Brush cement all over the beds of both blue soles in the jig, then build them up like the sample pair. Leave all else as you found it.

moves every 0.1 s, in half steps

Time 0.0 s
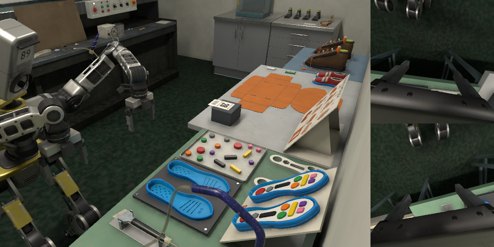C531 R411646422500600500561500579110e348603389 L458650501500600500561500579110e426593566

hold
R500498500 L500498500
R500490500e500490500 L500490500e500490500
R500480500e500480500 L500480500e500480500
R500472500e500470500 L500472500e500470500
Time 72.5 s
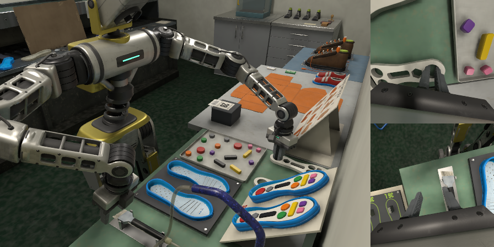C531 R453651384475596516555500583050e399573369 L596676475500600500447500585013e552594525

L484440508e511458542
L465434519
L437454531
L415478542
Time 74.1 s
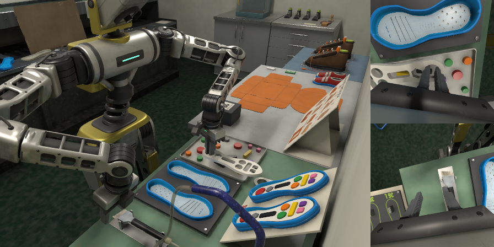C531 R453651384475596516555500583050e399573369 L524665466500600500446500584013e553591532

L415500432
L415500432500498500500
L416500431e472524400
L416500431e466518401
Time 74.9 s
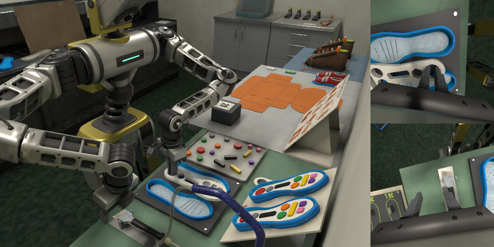C531 R453651384475596516555500583050e399573369 L490665439500600501445500583013e539600493

L473498479
L491500494498500501500
hold
L500500500
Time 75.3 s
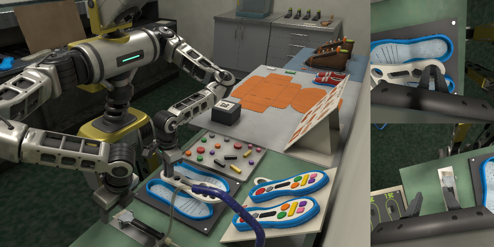C531 R453651384475596516555500583050e399573369 L488665438500600500444500583013e537601490

hold
L496500498
L483506491
L468510482499500498500
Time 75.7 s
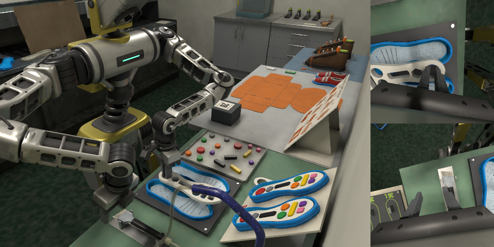C531 R453651384475596516555500583050e399573369 L485666436500600500444500583013e536602489

L459514478
L462516479e463522473
L472518484499500498500e469522484
L483518491
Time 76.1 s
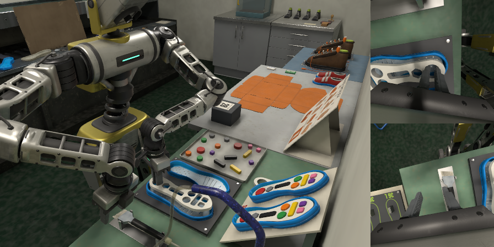C531 R453651384475596516556500583050e399573369 L478669432501600500444501583013e529606483

L493522497
L497524499
L500524500
L500522500
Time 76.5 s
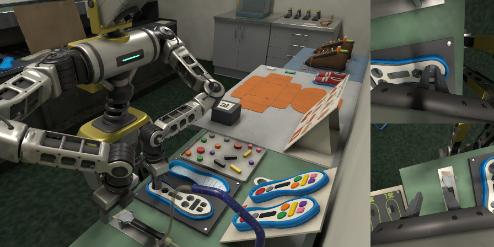C531 R453651384475596516555500583050e399573369 L478675432501600499444501583013e527608483

L500514500
L500504500
hold
L500500500500500500494
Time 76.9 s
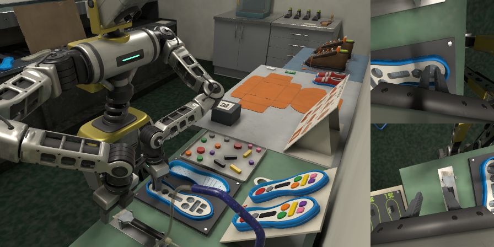C531 R453651384475596516555500583050e399573369 L478676432501600500444501583008e527609484

hold
hold
hold
L500490500
L500474500
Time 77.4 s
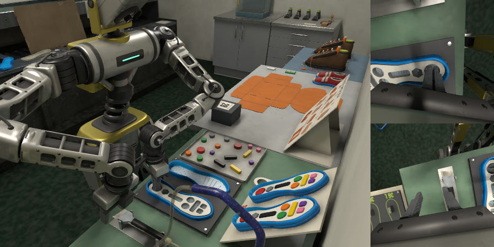C531 R453651384475596516555500583050e399573369 L478674432501600499444501583003e527609484

L507456500
L517440501
L540444504500500500505e534466510
L572464508e546468530
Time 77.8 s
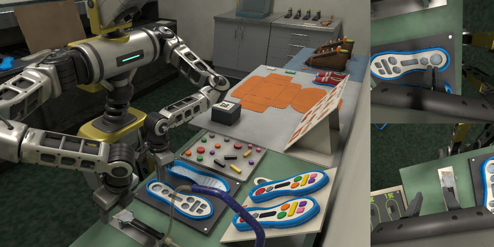C531 R453651384475596516555500583050e399573369 L484663433501600499444501583005e531604485

L597484509500498500500e551474546
L604496510
L602500511501496502500
L602500511
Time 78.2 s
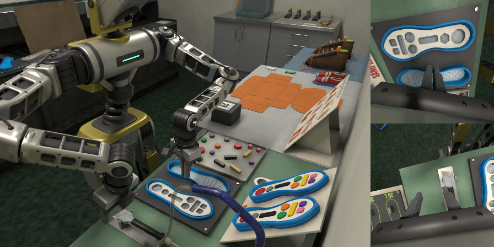C531 R453651384475596516555500583050e399573369 L506662435500600500442501582005e541599495

L603500512
L604500510500498500500
L604500510
L602500511502496499500e519480531
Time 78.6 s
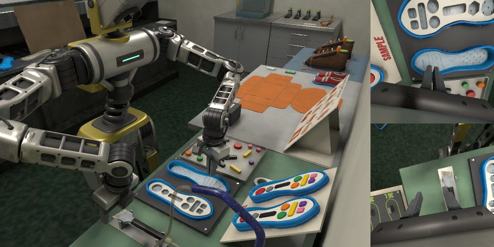C531 R453651384475596516555500583050e399573369 L528662437500600500441500581005e547596505

L602500511
L602500511500498500500
L602500511
L602500511499498498500
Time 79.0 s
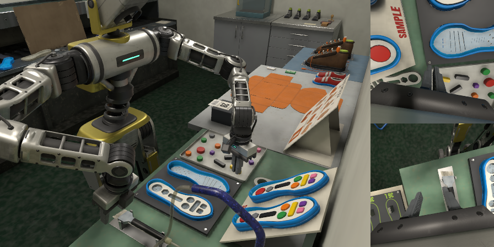C531 R453651384475596516556500583050e399573369 L550662439500600500440500580005e550594510

L602502511500496500500
L602506511500496500500
L587514508
L560524506
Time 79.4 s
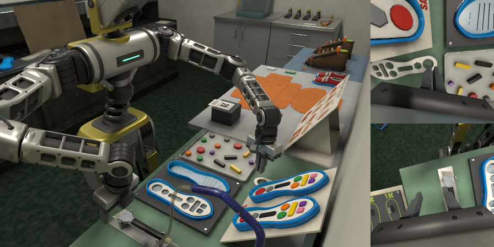C531 R453651384475596516555500583050e399573369 L569664441499600500438500579005e550593509

L533524504
hold
hold
hold
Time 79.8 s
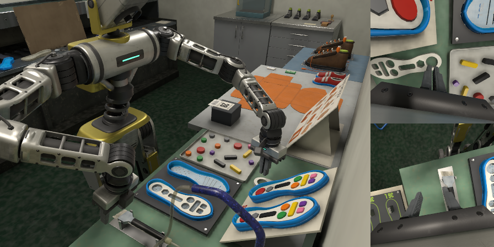C531 R453651384475596516555500583050e399573369 L572666442500600500439500579005e549594508

hold
L499520498
L500538496
L498540497
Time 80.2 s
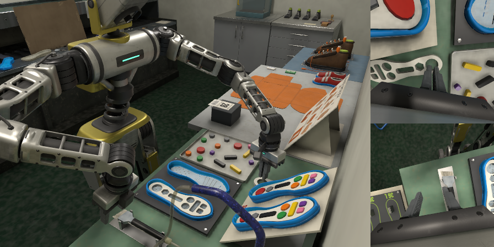C531 R453651384475596516555500583050e399573369 L572671441500600500438500579005e548596506

L501530497e493506488
L500526500
L502522499
L497522499
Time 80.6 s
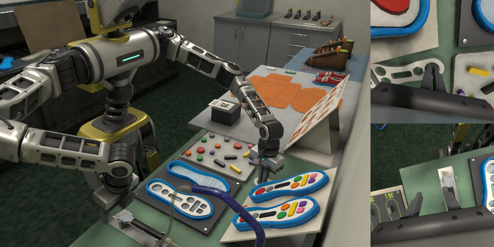C531 R453651384475596516555500583050e399573369 L572677441500600500438500579005e546598504

L499520498
L500512500
L501504502500500500512
hold
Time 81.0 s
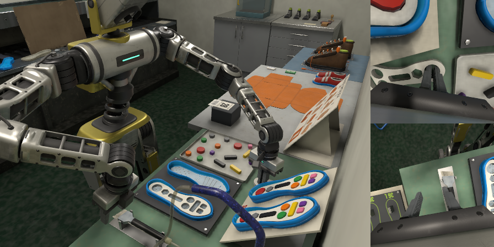C531 R453651384475596516555500583050e399573369 L572679441500600500438500579013e545600503

L500500500
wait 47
L500496500
L500480500
L498460501
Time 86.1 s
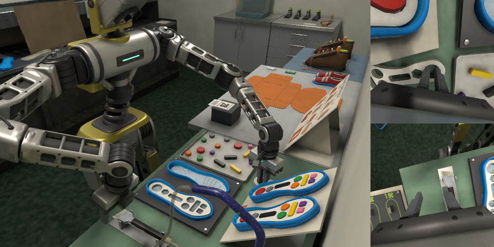C531 R453651384475596516555500583050e399573369 L572678441500600500439500579013e546599504

L490440511
L476434522
L455452541
L435476558e521484578
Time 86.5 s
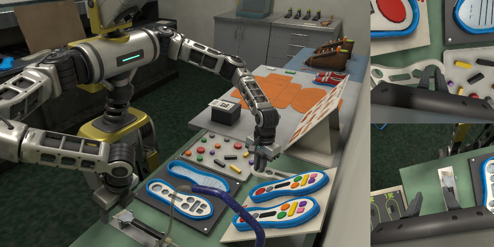C531 R453651384475596516556500583050e399573369 L567666446500600500439500579012e551594514

L422494568
L419500567
L416502562
L411502554
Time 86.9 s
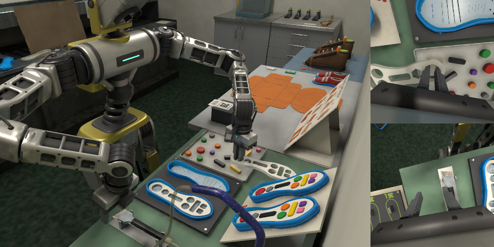C531 R453651384475596516555500583050e399573369 L550665460500600500438501579012e553593530

L403502540501502502500e499502529
L400500528501504502500
L400500512500506500500
L396500502500506500500
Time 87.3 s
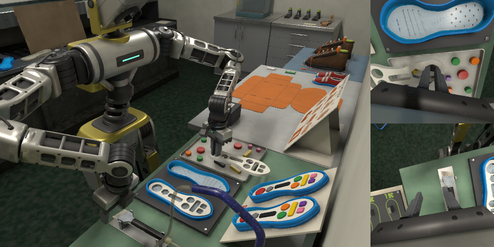C531 R453651384475596516556500583050e399573369 L529665466500600500440500580012e552595533

L395500493
L402500489500504500500
L419500490500504500500e489518446
L441500491501504502500e491512459
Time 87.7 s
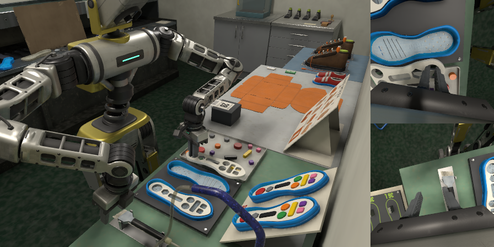C531 R453651384475596516555500583050e399573369 L509665464501600500443500582012e550600523

L469500495
L490500499
hold
hold
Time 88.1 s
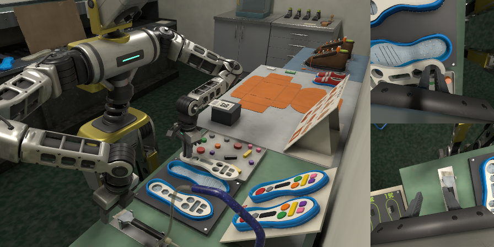C531 R453651384475596516555500583050e399573369 L505665464500600500444500583012e549601520

L484506489499500498500
L466512478
L457514475
L462516476501500497500e476530463
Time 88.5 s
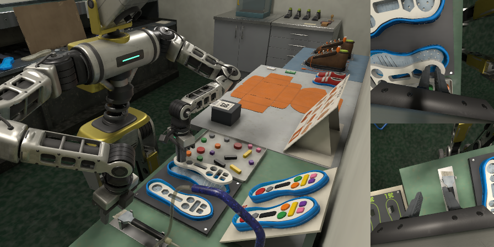C531 R453651384475596516555500583050e399573369 L498667460501600500444500583012e546605514

L474518483e476534479
L485520490e482528494
L493522497e487524506
L497524499e487524510
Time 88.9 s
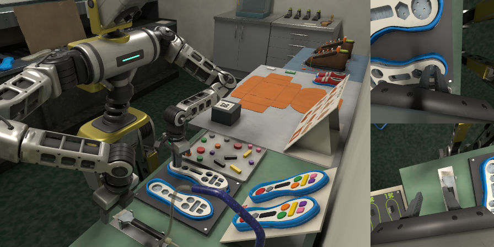C531 R453651384475596516555500583050e399573369 L495672458501600500444500583012e542611512

L500524500e488522512
L500522500e490520511
L500514500
hold
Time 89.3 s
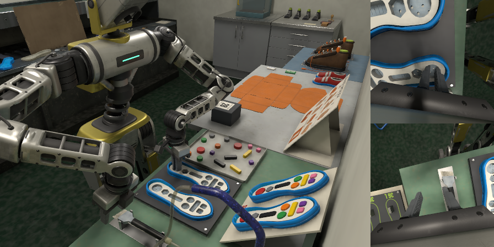C531 R453651384475596516555500583050e399573369 L495675458501600500444500583012e540615514

hold
L502500499500500500494
hold
hold
L498500501499500498505
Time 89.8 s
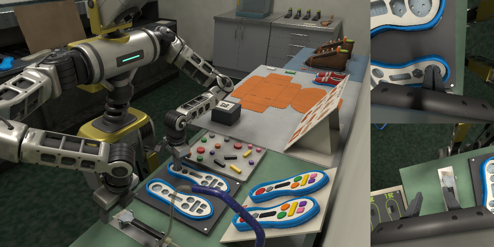C531 R453651384475596516555500583050e399573369 L495676458501600500444500583002e540615514

L498492501
L500474500
L513460506
L529456517
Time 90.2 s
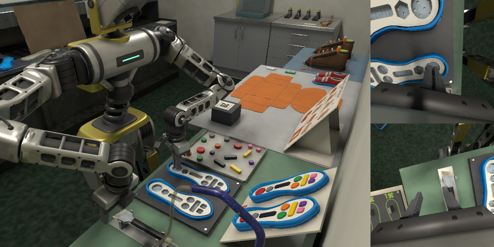C531 R453651384475596516555500583050e399573369 L496671458502600500444501583005e541613514

L552466532500500500540
L572482545501500502540
L584494554501500502514e529460590
L588498557e523456592
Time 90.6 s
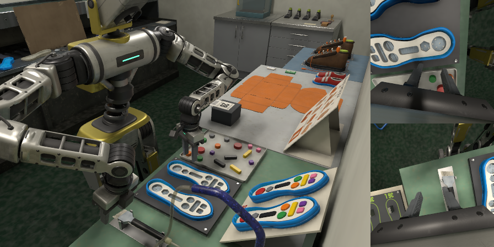C531 R453651384475596516556500583050e399573369 L510666467501600500444501583048e547606529

L587500555e514458589
L586500553e507460585
L587500555
L587500555
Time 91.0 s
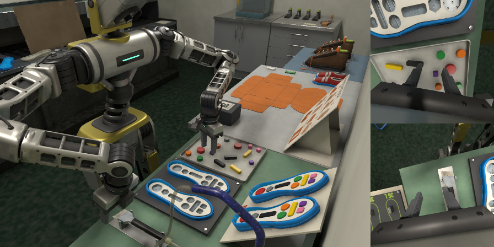C531 R453651384475596516556500583050e399573369 L528666479501600500444500583048e549598547

L587500555500500500500
L587500555
L587502555
L587502555
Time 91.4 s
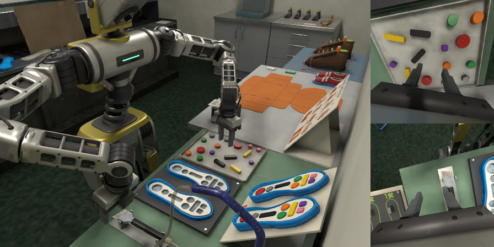C531 R453651384475596516556500583050e399573369 L547666491501600500444500583048e546591560

L576508548
L554516535
L531516521
L514508508
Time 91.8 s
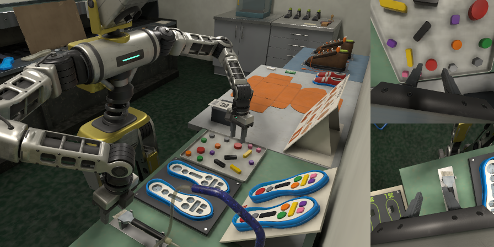C531 R453651384475596516555500583050e399573369 L559669498500600500444500583048e545589565

hold
hold
hold
L499514498
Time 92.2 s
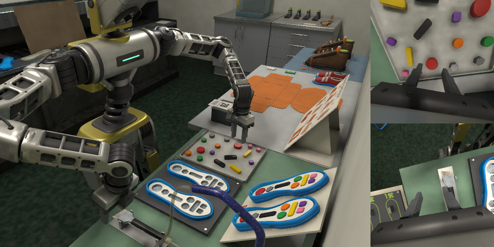C531 R453651384475596516555500583050e399573369 L560669499501600500444501583048e545589565

L500526496501502502500
L500528496e505504490
L499522498
L500518500
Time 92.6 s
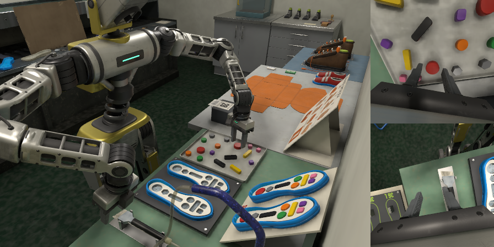C531 R453651384475596516555500583050e399573369 L560674498500600500444500583048e545590563

L498518501
L500512500
hold
hold
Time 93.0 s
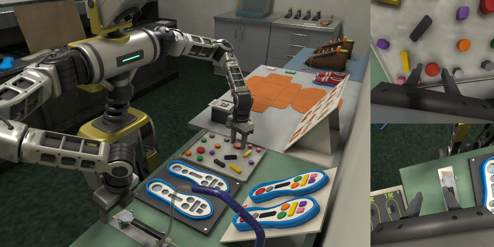C531 R453651384475596516555500583050e399573369 L560676498500600500444500583048e545591562

L500500500500500500482
hold
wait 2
L500496500500500500494
L500478500
